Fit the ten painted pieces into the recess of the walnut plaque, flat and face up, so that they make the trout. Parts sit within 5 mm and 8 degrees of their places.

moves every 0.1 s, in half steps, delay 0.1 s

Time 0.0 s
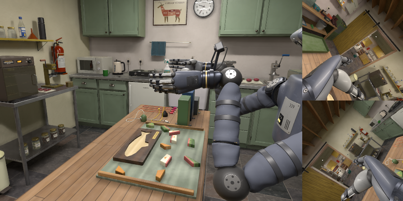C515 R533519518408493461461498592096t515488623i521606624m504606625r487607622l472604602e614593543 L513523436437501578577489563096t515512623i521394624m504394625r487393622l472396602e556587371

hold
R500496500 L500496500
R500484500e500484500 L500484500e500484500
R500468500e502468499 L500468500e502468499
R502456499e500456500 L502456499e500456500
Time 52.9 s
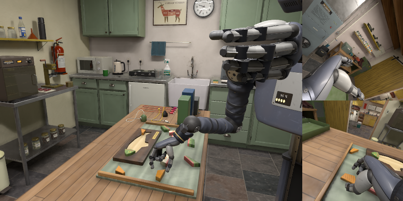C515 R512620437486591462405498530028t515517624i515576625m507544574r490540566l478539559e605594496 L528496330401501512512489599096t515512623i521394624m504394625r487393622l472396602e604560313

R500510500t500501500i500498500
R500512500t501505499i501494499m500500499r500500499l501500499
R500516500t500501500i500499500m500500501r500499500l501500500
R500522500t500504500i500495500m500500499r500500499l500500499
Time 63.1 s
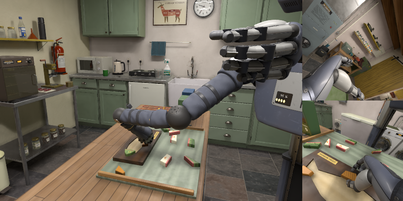C515 R495620500507591540599499486017t515525624i515568625m507545563r490542556l478541551e528564436 L528496330401501512512489599096t515512623i521394624m504394625r487393622l472396602e604560313

R502472503i500501500m500498508r500499507l500499504e493482488
R513466521500494500500m499500506e491478484
R524466542500488500500m499501504r500500504l501500502e499490488
R537478567500484500500m500500502
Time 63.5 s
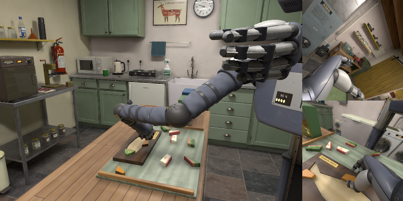C515 R497613504505591540600499491017t515524624i515570625m506543572r490541564l478540556e527561434 L528496330401501512512488599096t515512623i521394624m504394625r487393622l472396602e604560313

R548492589500478500500m500500502r500500502
R551498599502476499500l500500502
R552498598502476499500
R552498598502476499500m500501501r500500501l500500502
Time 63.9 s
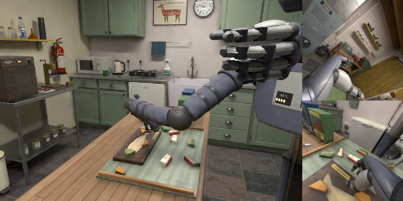C515 R508612525498591540600499508017t515524624i515570625m506543573r490541565l479539558e531568439 L528496330401501512512489599096t515512623i521394624m504394625r487393622l472396602e604560313

R552500598500476500500
R552500598500474500500
R553500595502476499500
R548506589502478499500
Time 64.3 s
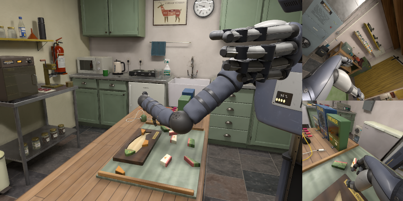C515 R517612544492591539597498524018t515524624i515570625m506544574r490541566l479539559e533575448 L528496330401501512512489599096t515512623i521394624m504394625r487393622l472396602e604560313

R541516576500480500500
R526524548500488500500
R513528521503494500500
R502524503
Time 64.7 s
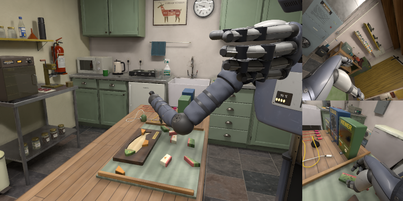C515 R524616558487592538593498536018t515524624i515570625m506544574r490541566l479539559e536579455 L528496330401501512512489599096t515512623i521394624m504394625r487393622l472396602e604560313

R499512498500500500500
hold
hold
R499512498500502500500t500495500i500504500
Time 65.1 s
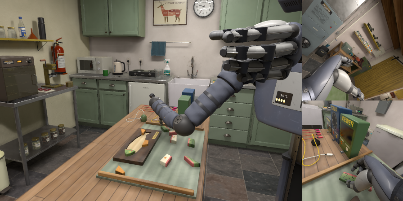C515 R524618558487591539593498536018t515524624i515570625m506544574r490541566l479539559e537580455 L528496330401501512512489599096t515512623i521394624m504394625r487393622l472396602e604560313

R498526497t500492500i500508500
R499530496
R500526497
R500518500t500498500
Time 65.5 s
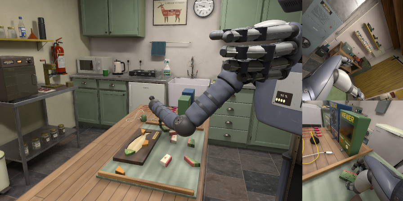C515 R524624558487591539593498536029t515517624i515577625m506544574r490541566l479539559e538581455 L528496330401501512512489599096t515512623i521394624m504394625r487393622l472396602e604560313

R501510502
hold
hold
hold
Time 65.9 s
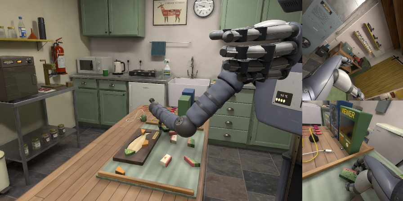C515 R524625558487591539593498535030t515516624i515578625m506544574r490541566l479539559e539581456 L528496330401501512512489599096t515512623i521394624m504394625r487393622l472396602e604560313

Rt500506500i500496500
R500500500
Ri500496500
Rt500505500i500496500
Rt500504500i500496500
Rt500504500i500496500
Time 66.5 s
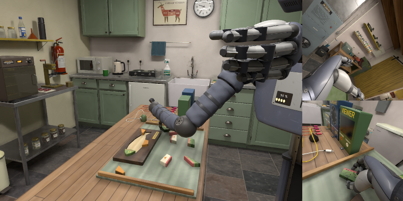C515 R524625558487591539593498536019t515524625i515572625m506544574r490541566l479539559e539581456 L528496330401501512512489599096t515512623i521394624m504394625r487393622l472396602e604560313

Rt500505500i500496500
Rt500503499i500497499
Rt501507498i501493498m500500498r500500498l500500499
Rt501511497i501489497m500500497r500500497l501500497
R500496500i501490498m500500497
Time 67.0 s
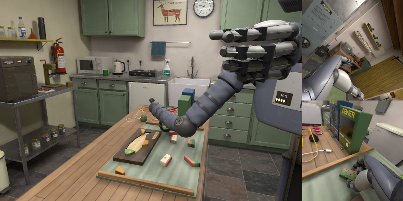C515 R524626558487591539593498535017t515525624i515570625m506544572r490541564l479539558e539581456 L528496330401501512512489599096t515512623i521394624m504394625r487393622l472396602e604560313

R500488500i501490498m500500497r500500497
R500478500m500500497r500500497l500500498
R500472500m500500497l500500498
R498464494500496500500m500500497r500500497l500501498
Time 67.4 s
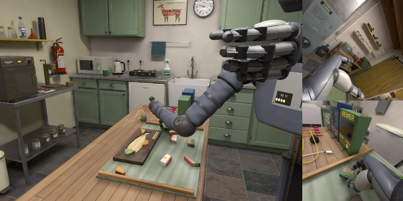C515 R524621558487591539593498535016t515525624i515570625m506544569r490540561l479539555e538580455 L528496330401501512512489599096t515512623i521394624m504394625r487393622l472396602e604560313

R493458488500488500500
R488460477500478500500m500500497r500501497l500501498
R483468470500468500500
R481478464500462500500m500500497r500501498l500501498
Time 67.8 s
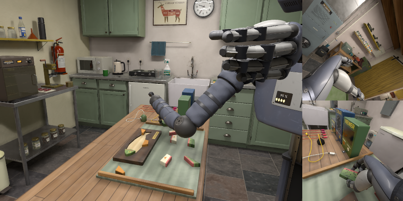C515 R521613553481591536587498550016t515525624i515570625m506544565r490541558l479541553e538580448 L528496330401501512512489599096t515512623i521394624m504394625r487393622l472396602e604560313

R481484464500462500500
R481490464500462500500m500501498r499501498
R479494465501462502500
R478496464501462502500
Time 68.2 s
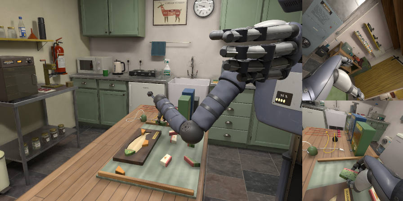C515 R516611544470591528566498575017t515525624i515570625m506545563r490542556l478541551e544582439 L528496330401501512512489599096t515512623i521394624m504394625r487393622l472396602e604560313

R478496464500462500500
R479498465500462500500
R478498467500462500500e541522485
R478500467500462500500e557536500
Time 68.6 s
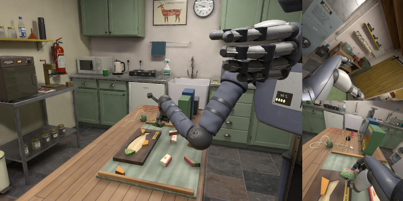C515 R511610537464591520545498590017t515525624i515570625m506545563r490542556l478541551e552586434 L528496330401501512512489599096t515512623i521394624m504394625r487393622l472396602e604560313

R478500467500462500500e572546517
R479500465500462500500e576546529
R478500464498462501500e576542536
R477500465498462501500e573538545
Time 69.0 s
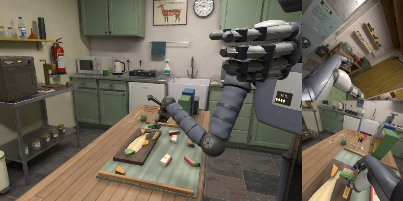C515 R506610528460591509517498599017t515525624i515570625m506545563r490542556l478541551e568595439 L528496330401501512512489599096t515512623i521394624m504394625r487393622l472396602e604560313

R478500467500462500500e572534554
R478500467500462500500e569528561
R478498467500462503500e566522566
R478498467498462501500e561514572
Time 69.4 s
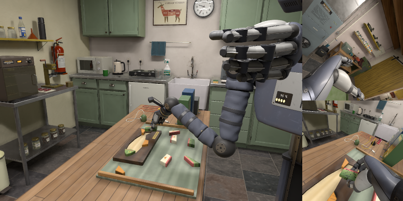C515 R501610520459591497488498599017t515525624i515570625m506545563r490542556l478541551e582601452 L528496330401501512512489599096t515512623i521394624m504394625r487393622l472396602e604560313

R476500468498462501500e544508560
R475500466498460501500e528504541
R475498466500460500500
R477498465500462500500
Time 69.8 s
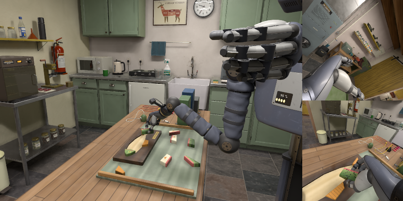C515 R496610512462591485459498591017t515525624i515570625m506545563r490542556l478541551e589602463 L528496330401501512512489599096t515512623i521394624m504394625r487393622l472396602e604560313

R477500465498462501500
R475500466498462501500
R476498468501462502500
R475498466501462502500e508494551
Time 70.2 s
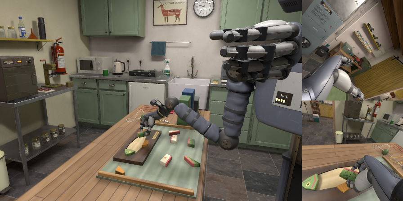C515 R491610504468591475435498576017t515525624i515570625m506545563r490542556l478541551e590602470 L528496330401501512512489599096t515512623i521394624m504394625r487393622l472396602e604560313

R475498466500462500500e514488577
R477500465500462500500e514480589
R477502465498462501500e503480575
R478506467497464500500e491484549
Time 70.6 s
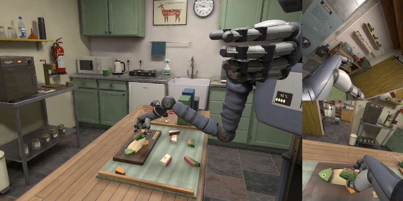C515 R486611494478591466414498551017t515525624i515570625m506545563r490542556l478541551e592599486 L528496330401501512512489599096t515512623i521394624m504394625r487393622l472396602e604560313

R476508468498466501500
R481514474500474500500
R489522486500484500500
R495520494
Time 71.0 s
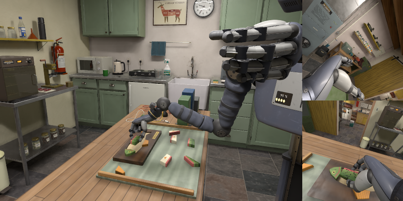C515 R483615490484591462407498536017t515525624i515570625m506545563r490542556l478541551e589597491 L528496330401501512512489599096t515512623i521394624m504394625r487393622l472396602e604560313

R499514498500498500500
hold
hold
hold
R502506499
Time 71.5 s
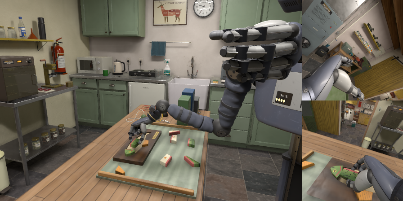C515 R483616489484591462406498535017t515525624i515570625m506545563r490542556l478541551e589597491 L528496330401501512512489599096t515512623i521394624m504394625r487393622l472396602e604560313

R500510497502500499500
R500514497
R500516500
R500516497
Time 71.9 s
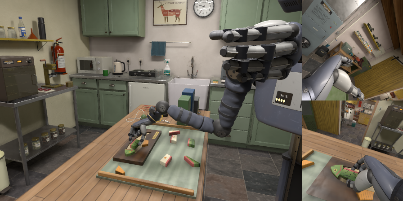C515 R483619489485592463406498535017t515525624i515570625m506545563r490542556l478541551e590597490 L528496330401501512512489599096t515512623i521394624m504394625r487393622l472396602e604560313

R500512493
R499512496
R500512497
R503510498
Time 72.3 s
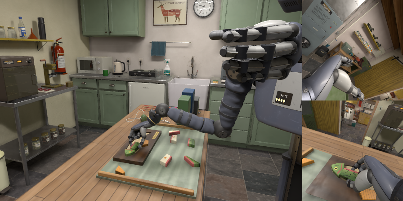C515 R483621488485592463406498535017t515525624i515570625m506545563r490542556l478541551e590597489 L528496330401501512512489599096t515512623i521394624m504394625r487393622l472396602e604560313

R506508498
hold
R503506498t499509498i501489498r500501500l500500499
R502506499
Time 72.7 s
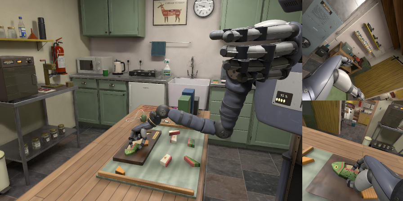C515 R483622488484592463406498535016t516526624i515570625m506545563r490542556l478541551e591598489 L528496330401501512512489599096t515512623i521394624m504394625r487393622l472396602e604560313

hold
hold
Rt499504499i501494499
R502504499t499500500i501500500
Rt500498500i500501500
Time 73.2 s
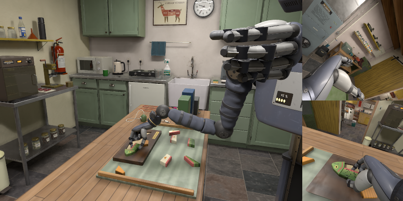C515 R483622488484592463406498535017t516526624i515571625m506545563r490543556l478541551e591598489 L528496330401501512512489599096t515512623i521394624m504394625r487393622l472396602e604560313

Rt500497500i500502500
R502502499t500496500i500502500
R502498499i500501500
R502494499
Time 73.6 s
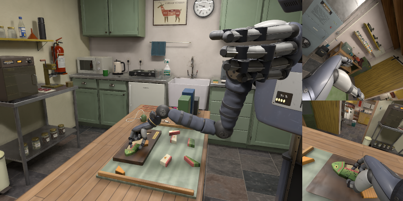C515 R483622488485592463406498535020t516525623i515574625m506545563r490543556l478541551e591598489 L528496330401501512512489599096t515512623i521394624m504394625r487393622l472396602e604560313

R500486500t500497501i500499500m500500501l500500501
R498476501m500499505r500500503l500499503
R498468501t500498500m500498507r500500504
R500474500m500499507r500499503l501498505
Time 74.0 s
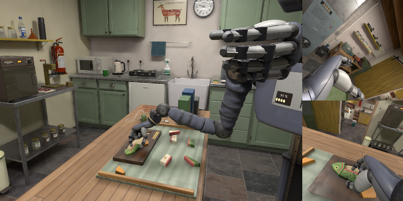C515 R483619488485592463406498535023t516521624i515574625m506544566r490543558l478541552e590597490 L528496330401501512512489599096t515512623i521394624m504394625r487393622l472396602e604560313

R500488500t500499500m500500506r500498506l501499503
R500496500m500500504
Ri500501500m500500503r500500503l500500502
Rr500500502
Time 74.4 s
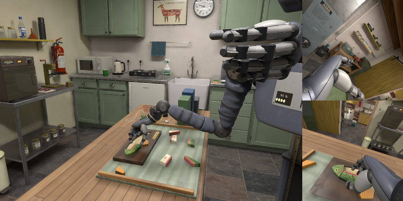C515 R483616488485592463406498535024t515520624i515574625m506543574r490541564l478539557e590597490 L528496330401501512512489599096t515512623i521394624m504394625r487393622l472396602e604560313

hold
Rl501500502
Rt500496501i500504501
Rt499487502i499514502
Rt500477501i500524500
Rt500474498i500525497
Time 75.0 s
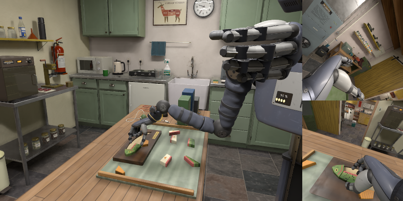C515 R483616488485592463406498535038t515511626i514584627m506543574r490541565l479539559e590597490 L528496330401501512512489599096t515512623i521394624m504394625r487393622l472396602e604560313

Rt501481497r500499501l500500501
hold
Rt500496499
hold
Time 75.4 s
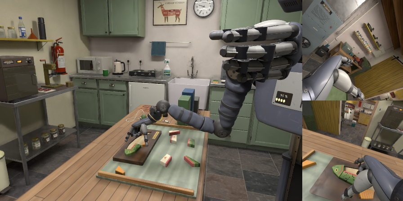C515 R483616488485592463406498535071t515488623i515605624m506543574r490540566l478539560e590597490 L528496330401501512512489599096t515512623i521394624m504394625r487393622l472396602e604560313

Rt499500500i500498501
R506492501t499509501i500486501
R510482503t500513501i500484500
R529478509500498500500t500511501
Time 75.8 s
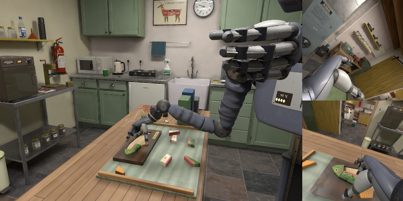C515 R484614488484592463406498535057t515496624i515592625m506543574r490540566l478539560e590597491 L528496330401501512512489599096t515512623i521394624m504394625r487393622l472396602e604560313

R556480516500496500500t500509498i500489487
R582488524500496500500t500510492i501488483
R596494529500494500500t500513484e599478529
R601498530500494500500t501510485i501498494e618452555
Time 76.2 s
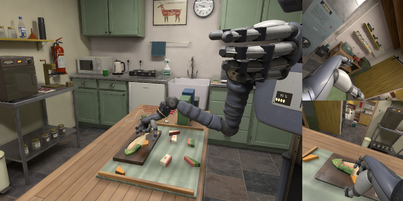C515 R500611493485592463405498532035t515510617i516577609m506543574r490540566l478539560e606594495 L528496330401501512512489599096t515512623i521394624m504394625r487393622l472396602e604560313

R603500528500494500500t500504492i500500499e627426568
R603502531500494500500t499500499i500499499e620420548
R601504532500494500500t500502501i501496499m500500499r500501498l500500499e607432513
R599504534500494500500t501502498i500501500m499500500r500501500l501500500
